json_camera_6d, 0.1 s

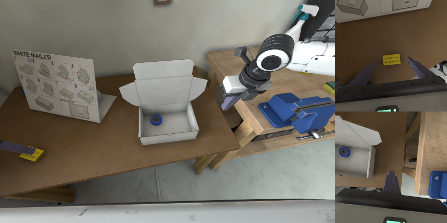R 232 -20 528, -2 43 90, 99 -10 7, 0. L -581 138 506, 4 47 88, 98 17 -14, 118. Base. Head -1 53. Camera 571, 0 -60 -80
{"right": {"position": [0.232, -0.020, 0.528], "rotation": [-0.119, -0.900, 0.420, 0.993, -0.098, 0.071], "gripper": 0.000}, "left": {"position": [-0.581, 0.138, 0.506], "rotation": [0.217, -0.865, 0.451, 0.975, 0.174, -0.135], "gripper": 0.118}, "base": [0.000, 0.000, 0.000], "head": [-0.022, 0.924]}

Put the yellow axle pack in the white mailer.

{"right": {"position": [0.232, -0.020, 0.528], "rotation": [-0.119, -0.900, 0.420, 0.993, -0.098, 0.071], "gripper": 0.000}, "left": {"position": [-0.583, 0.150, 0.520], "rotation": [0.235, -0.857, 0.458, 0.971, 0.192, -0.141], "gripper": 0.114}, "base": [0.000, 0.000, 0.000], "head": [-0.022, 0.924]}
